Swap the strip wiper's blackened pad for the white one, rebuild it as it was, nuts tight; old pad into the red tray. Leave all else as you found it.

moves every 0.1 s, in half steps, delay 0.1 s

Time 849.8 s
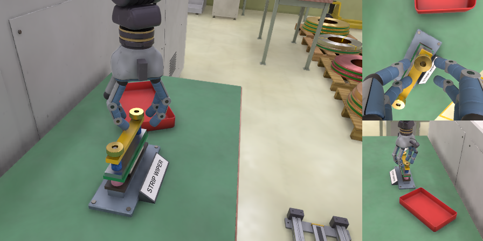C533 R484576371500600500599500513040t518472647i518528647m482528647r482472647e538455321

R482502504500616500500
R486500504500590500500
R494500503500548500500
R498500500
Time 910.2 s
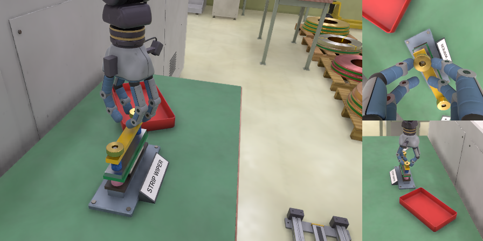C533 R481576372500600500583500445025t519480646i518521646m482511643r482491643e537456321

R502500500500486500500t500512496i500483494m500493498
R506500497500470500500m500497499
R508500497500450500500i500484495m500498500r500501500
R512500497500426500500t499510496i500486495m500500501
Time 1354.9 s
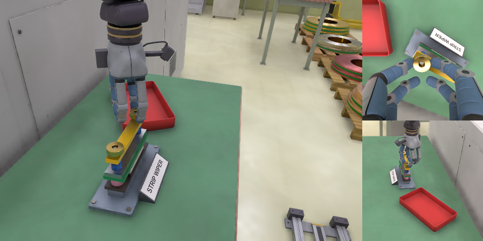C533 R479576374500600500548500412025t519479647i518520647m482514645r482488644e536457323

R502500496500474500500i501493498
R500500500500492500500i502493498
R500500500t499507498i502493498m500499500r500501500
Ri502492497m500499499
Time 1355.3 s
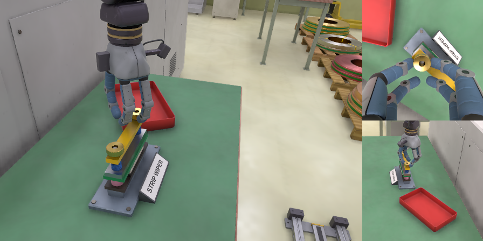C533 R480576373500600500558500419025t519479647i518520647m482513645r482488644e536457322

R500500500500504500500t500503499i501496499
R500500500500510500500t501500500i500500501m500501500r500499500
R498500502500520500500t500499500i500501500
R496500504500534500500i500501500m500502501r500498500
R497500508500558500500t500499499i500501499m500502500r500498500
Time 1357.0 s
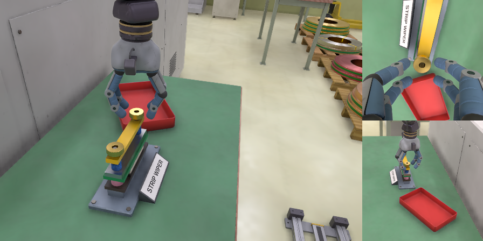C533 R484576380500600500401500516040t519472647i518528647m482528647r482473646e538457325

R515500492500616500500
R513500488498616500500
R510500485498616500500
R508500483498616498500
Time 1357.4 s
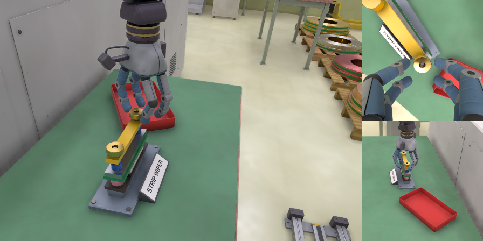C533 R487576378499600500444500583040t519472647i518528647m482528647r482473646e540456324

R504500483498614498500
R500500484500616500500
R498500482500616500500
R494500483498616500500
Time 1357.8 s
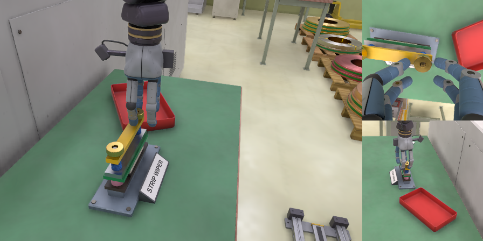C533 R488576375500600500522500598040t519472647i518528647m482528647r482473646e540455322

R490500485498616500500
R486500487500616500500
R485500490500616498500
R483500494498616500500
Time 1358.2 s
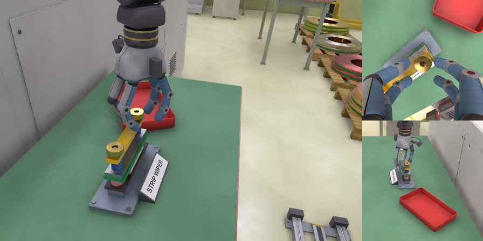C533 R486576372500600500586500552040t519472647i518528647m482528647r482473646e539455321

R482502498498616500500
R482500500500616500500
R482500504500616498500
R488500503498592500500
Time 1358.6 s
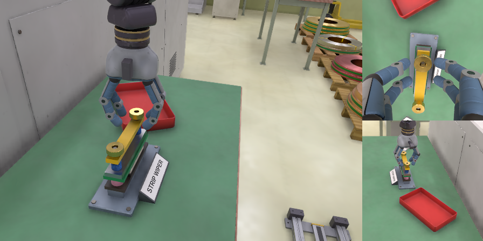C533 R482576371500600500596500473040t519472647i518528647m482528647r482473646e537456321

R494502503498548500500
R500500500500514500500
hold
R500500500
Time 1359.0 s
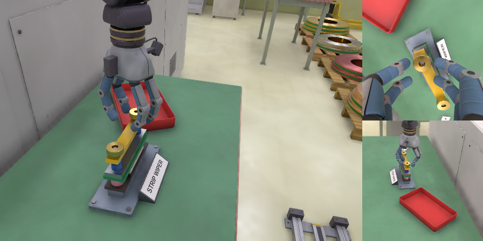C533 R481576372500600500583500444040t519472647i518528647m482528647r482473646e537456321

Rt500504500i500496500m500497500r500503500
Rt500505500i500495500m500495500r500505500
Rt500505500i500495500
Rt500505500i500495500m500495500r500504500
Rt500505500i500495500m500495500r500504500
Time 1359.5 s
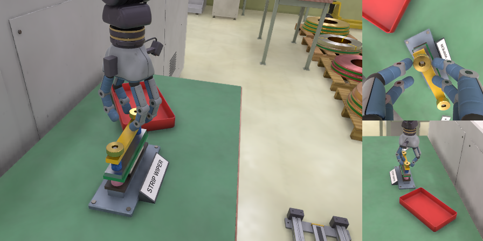C533 R481576372500600500583500445031t519477647i518523647m482524647r482477646e537456322

Rt500505500i500495500m500495500r500504500
Rt500503499i500496499m500497499r500503499
R500500500t500507497i500490496m500492497r500508497
Rt500511496i500484494m500487495r500513495
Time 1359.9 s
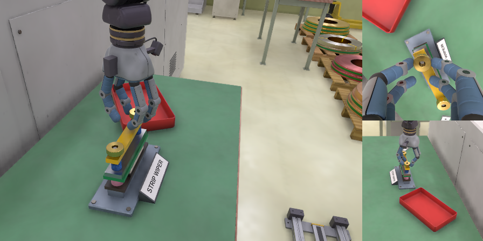C533 R481576372500600500583500445026t519479647i518521647m482519646r482480646e537456322

Rt500512495i500484494m500487495r500513495
R500500500500496500500t500513496i500483494m500490497r500510497
R502500500500486500500
R506498497500470500500i500482494
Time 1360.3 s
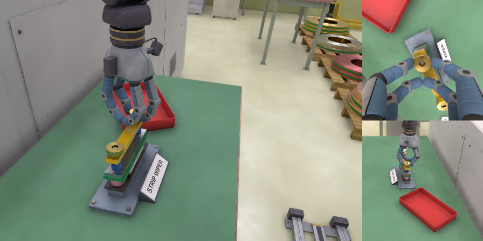C533 R481577372500600500585500447024t519480646i518520646m482507642r482493642e537456322

R508498497500450500500i500483494m500498499r500502499
R512500497500426500500t499511496i500485495m500501500r500500501
R514500498502402500500t499509497i500488496m500502501r500498501
R516500500502388502500t499508497i500490497m500504501r500496501
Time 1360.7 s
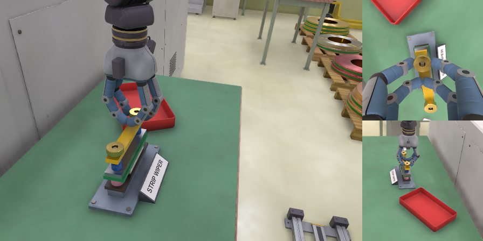C533 R483576371500600500599500484024t520480647i518520646m482507642r482493642e538455321

R518500502500382500500t499507497i500490497m500504501r500496501
R517498508500380500500t499506499i500492498m500505502r500495502
R513498511502380500500t499508498i500489497m500501501r500499501
R512500513502382502500t500511496i500483494m500495498r500505498
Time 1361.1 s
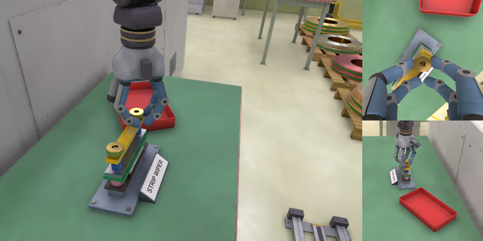C533 R486576372500600500585500553025t519480646i518521647m482511643r482489644e539455321

R508500515500382500500i500484494
R506500517500380500500t500508497i500488496m500499499r500501499
R502500518500380500500t499505499i500492498m500505502r500495502
R502500516502380500500
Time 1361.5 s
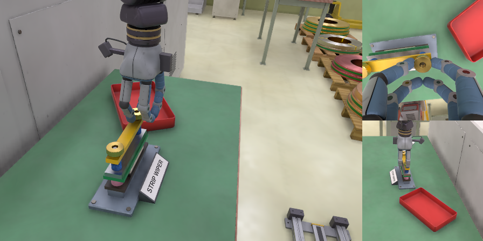C533 R487576376500600500508500600024t520481646i518521647m482508642r482492642e540455323

R498500516502382500500t499506498i500490497m500503501r500497501
R492500515500382500500t499504498i500493498m500504501r500496501
R489500513500382500500i500492498m500502501r500498501
R487500512502380500500m500502501r500498501
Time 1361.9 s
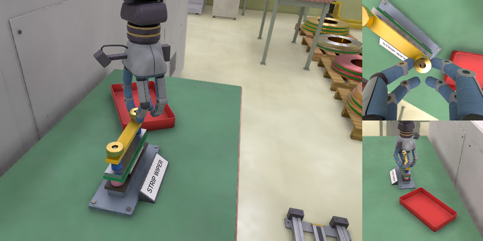C533 R487576379500600500433500574025t519480647i518521647m482513644r482487644e539457325

R483500508502380500500
R483500506500380500500t500506498i500491497m500499499r500501499
R482500500500382500500m500498499r500502499
R482498498502382502500t500507498i500491497m500497499
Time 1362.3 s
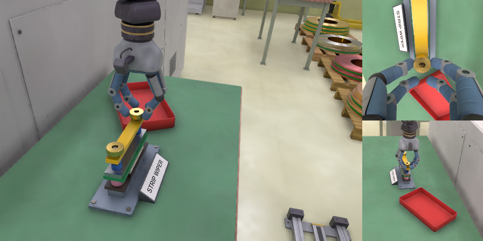C533 R484576380500600500401500510025t519479646i518520647m482514645r482486645e537458326

R483500494502382502500m500499500
R485500492500382500500
R485500490500382500500t499508498i500491497m500499500r500502500
R490500483500380500500t499507498i500492497m500501500r500500501
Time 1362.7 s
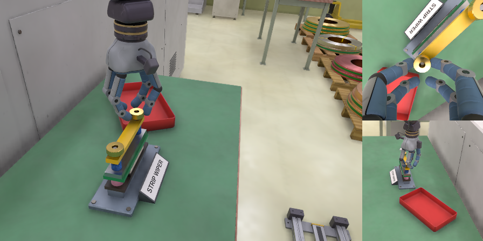C533 R480576379500600500432500427025t519479647i518520646m482512644r482487644e535459325

R492498483502380502500t499508498i500490497m500499500r500501500
R496500482502382502500t500510497i500489497m500497499r500503499
R500500482502382500500t500507498i500492498m500501500r500499500
R502500484500394500500t499508498i500491498m500499500r500500499
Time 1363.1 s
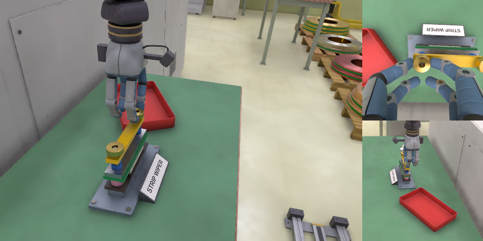C533 R479576376500600500508500400024t519479647i518520646m482511644r482489644e535457323

R505500487500416500500t499506498i500493498m500503501r500497501
R503500492500446500500
R502500496500474500500t500506498i500494498m500503501r500497501
R500500498500492500500
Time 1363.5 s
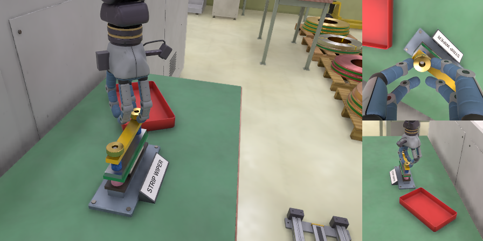C533 R479576373500600500557500418025t519479647i518520647m482513644r482487645e536457322

Rr500499500
R500500500i500492498m500499500r500501500
R500500500500504500500t500503499i500496499m500499500r500501500
R500500500500508500500t499500500i500500501m500499500r500501500
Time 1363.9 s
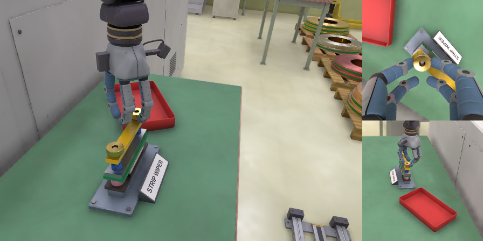C533 R480576373500600500558500418025t519479647i518520647m482514645r482486645e536457322

R498500502500520500500t500499500i500501500m500501500r500499500
R498500504500536500500i500501500m500502500r500498500
R497500508500560500500t500499500i500501500m500503500r500497500
R498500514498586500500i500502500
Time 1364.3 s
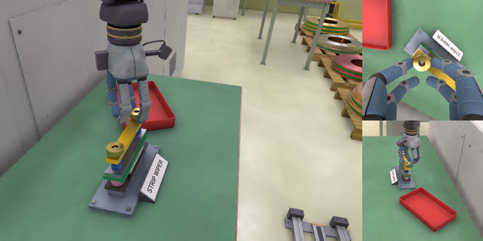C533 R479576374500600500542500409028t519477647i518521647m482515645r482485645e536457323

R498500516498604500500t500496499i500505499m500506500r500494500
R500500518498612500500t500494499i500507499m500510501r500490501
R504500516500614500500t500495499m500510501r500490501
R508502515500614500500t500498500i500503500m500508501r500493501
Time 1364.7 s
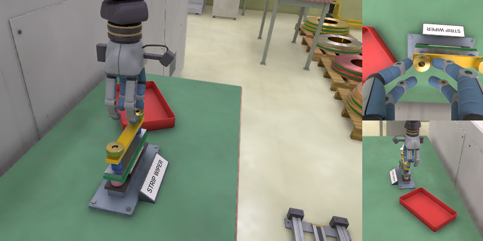C533 R479576377500600500471500404038t519472646i518526646m482522645r482478645e535458325

R512500513500614500500r500496501
R514500513498614500500
R515500508498614500500
R517500506498612498500
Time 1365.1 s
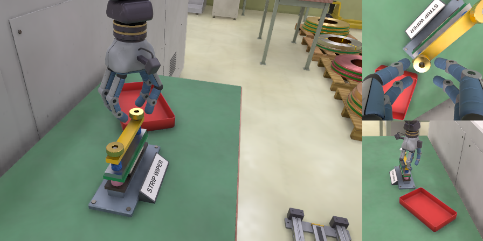C533 R481576379499600500416500446041t519472647i518528646m482527646r482473646e536458325

R516500502498612498500
R518500500500614500500
R516500496500614500500
R515500492500614500500
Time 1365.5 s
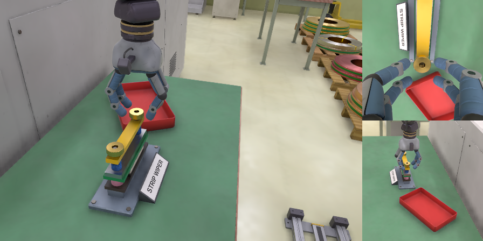C533 R484576380500600500402500522041t519472647i518528646m482527646r482473646e538457325

R513502488498614500500
R511500487498614500500
R507500489498590500500
R503500494500546500500
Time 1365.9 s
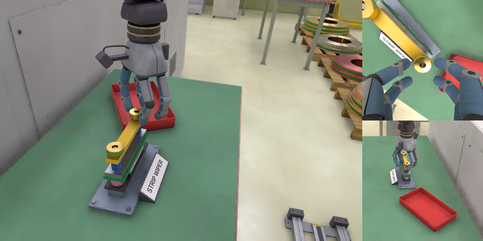C533 R487576378500600500447500585041t519472647i518528646m482527646r482473646e540456324

hold
hold
R500500500500500500500t500502500i500499500m500499500r500501500
Rt500505500i500495500m500496500r500505500
Rt500505500i500492500m500492500
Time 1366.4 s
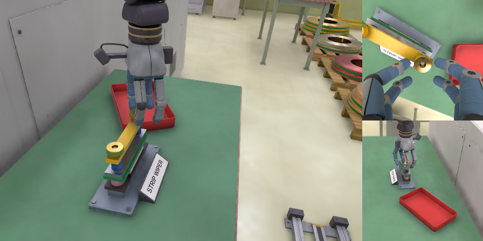C533 R487576377500600500466500594039t519473647i518528646m482527646r482473646e540456323

Rt500505500i500496500m500496500r500505500
Rt500505500i500496500m500496500r500505500
Rt500505500i500501500m500496500r500505500
Rt500502499i500496499r500504499
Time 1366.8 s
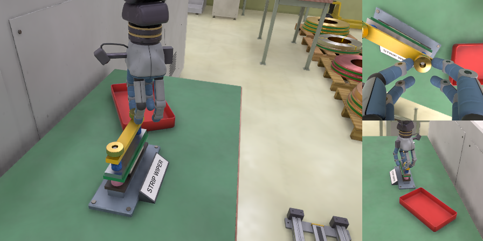C533 R487576377499600500466500594028t519479647i518523646m482521646r482479646e540456324

Rt500505498i500490497m500492498r500507497
R500500500500498500500t500503498i500492498m500496498r500504498
R500500502500490500500t500505499i500491498m500495499r500505499
R498498504500478500500m500497499
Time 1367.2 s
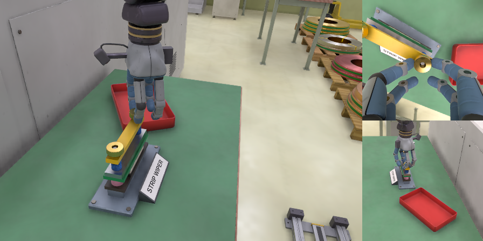C533 R487576377499600500465500594026t519480646i518522646m482515644r482485644e540456324

R497498506500460500500t500506499i500491498
R495500507500440500500r500502500
R493500509502414500500t499507498m500499500
R489500509502394500500t499506498i500493498m500500501r500499500
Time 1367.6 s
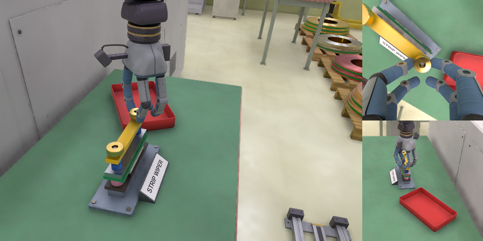C533 R487576379500600500437500577025t519480647i518521646m482513644r482488644e539456325

R485500508502384500500i500491498r500500499
R483500508500382500500i500492498
R482500504500382500500t500504498i500493498m500501500r500499500
R482500500502384500500t500505498m500500499
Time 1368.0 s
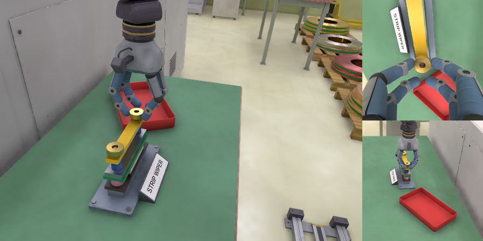C533 R484576380500600500402500518025t519480647i518521647m482513645r482488644e538457325

R481500496502384502500t500507498i500491497m500498499r500501500
R483500492500382500500i500492497m500499499r500501500
R485498490500382500500i500493498
R488500485502382500500t499508497i500492497m500499499r500502499
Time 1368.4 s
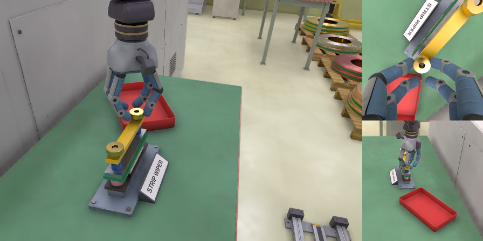C533 R480576379500600500426500433025t519479647i518520646m482512644r482488644e535459325

R492498483502382502500t499506498i500494498m500501500r500499500
R492500485500382502500t499508497i500493498m500499500r500501500
R498500482500384500500t499506498i500494499m500502501r500498501
R500500482500386500500t499507498i500493498m500500501r500500501
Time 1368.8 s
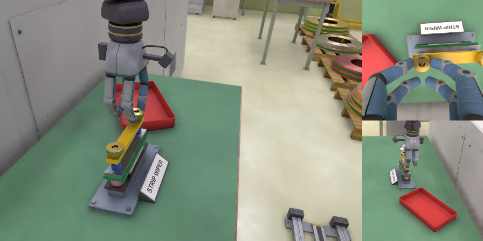C533 R479576376500600500499500400025t519479646i518520646m482512644r482488644e535458324

R504500483502404500500t500506498m500501500r500499500
R505500489500430500500t500508498i500492498m500499500r500501500
R503500494500462500500t500506498i500493498m500501500r500499500
R502500498t500507498i500493498m500499500r500501500
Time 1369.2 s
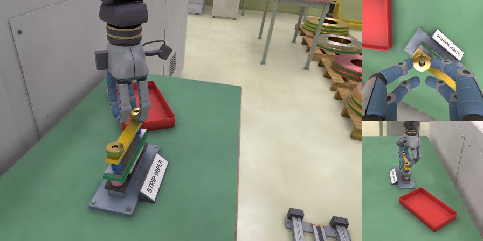C533 R480576373500600500555500417025t519479647i518520646m482512644r482488644e536457322

R500500500500496500500m500501500r500499500
R500500500i500492498m500499500r500501500
Rt499506498i500494498m500501500r500499500
R500500500500502500500t499505499m500499500r500501500
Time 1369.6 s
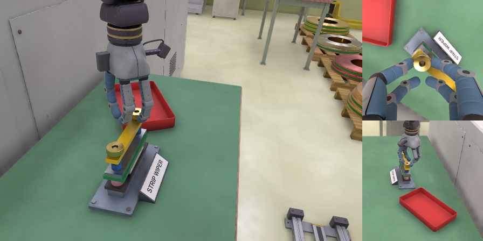C533 R480576373500600500558500419025t519479647i518520646m482512644r482488644e536457322

R500500500500506500500t500502500i500498500m500501500r500499500
R500500502500514500500t501500500i500501500
R498500504500528500500t500499500
R497500506500546500500i500501500m500501500r500499500
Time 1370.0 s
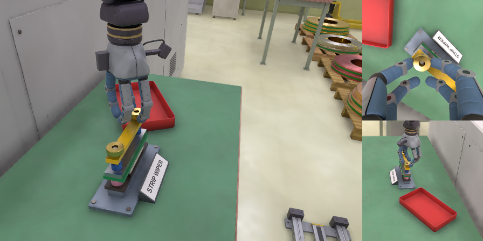C533 R479576373500600500553500415027t519478647i518521647m482513644r482487644e536457322

R497500510500574500500t500499499i500501500m500502500r500498500
R498500514498598500500t500497499i500503500m500504500r500496500
R500500516498612500500t500493499i500507500m500510501r500489501
R502500518500616500500t500494500i500506500m500512502r500488502
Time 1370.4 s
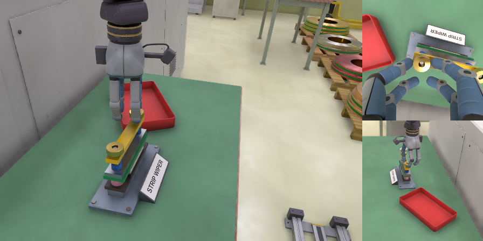C533 R479576376500600500490500401034t519474646i518524647m482517644r482483644e535458324

R506502517500616500500t500497500i500504500m500510502r500490502
R510502515500616500500m500507501r500494501
R512500513498616500500
R513500511498616500500
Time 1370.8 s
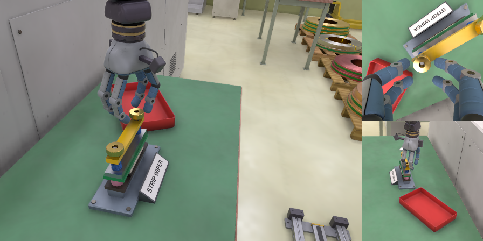C533 R480576379500600500427500432041t519471646i518528647m482526646r482474646e536458325

R517500506498616500500
R518500502500616498500m500501501
R518500500500616498500
R516500498500616500500
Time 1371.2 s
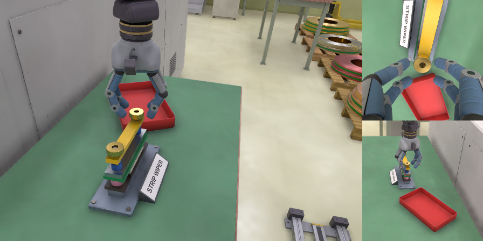C533 R484576380500600500400500506041t519471646i518528647m482528646r482473646e537458326

R515500494498616500500r500499500
R515500490498616500500
R513500486500616500500
R508498485500616500500
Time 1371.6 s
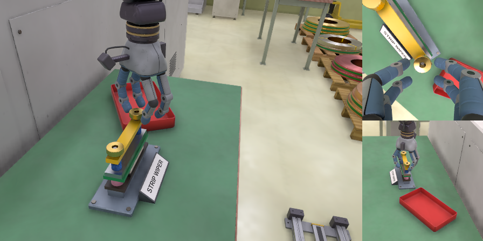C533 R487576378500600500444500583041t519471646i518528647m482529647r482472646e540456324

R504502483498616500500
R502502484498616500500
R500500482500616500500
R496500482500616498500
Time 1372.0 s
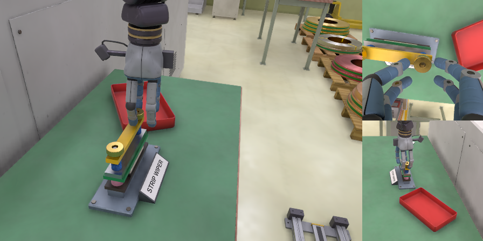C533 R488576375500600500522500598041t519471646i518528647m482529647r482472646e540455322

R492500485498616500500
R488500487498616500500
R486498487500616500500
R483500490500616500500
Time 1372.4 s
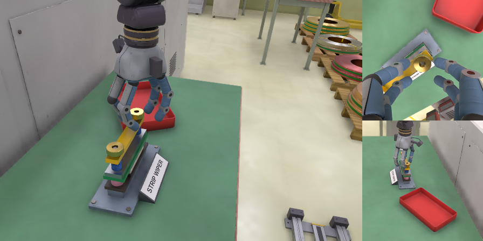C533 R486576372500600500580500560041t519471646i518528647m482529647r482472646e540455321

R483500496498616500500
R482502500498616500500
R482500502498616500500
R484500504500608500500
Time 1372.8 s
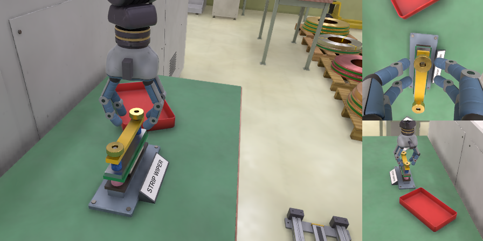C533 R482576372500600500596500473041t519471646i518528647m482529647r482472646e538456321

R490500503500570500500
hold
R500500500500506500500
hold
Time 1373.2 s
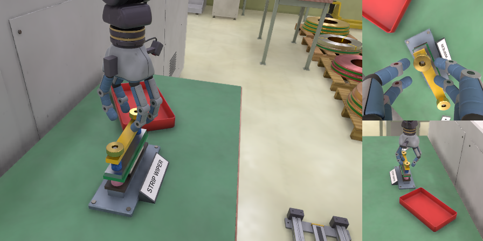C533 R481576372500600501583501445041t519471646i518528647m482529647r482472646e537456321

hold
Ri500498500m500497500r500501501
Rt500504501i500495500m500494500r500504501
Rt500508500r500508500
Rt500510500i500495500m500494500r500506500
Rt500505500i500495500m500494500r500506500
